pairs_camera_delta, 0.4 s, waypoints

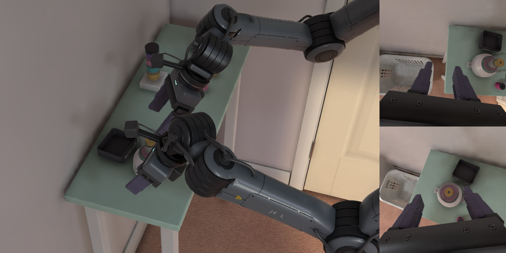R -69 -16 1307, -56 66 51, -19 -70 69, 79. L -103 107 1186, -51 45 73, 38 -64 67, 42. Base. Camera 1094, 1 -70 -71

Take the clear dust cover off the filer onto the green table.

R: position x=-22 y=+43 z=+53 rotation rx=+0.1 ry=+0.0 rz=+0.0 | L: position x=+0 y=+0 z=+0 | base forward=+0 left=+0 turn_left=+0.0
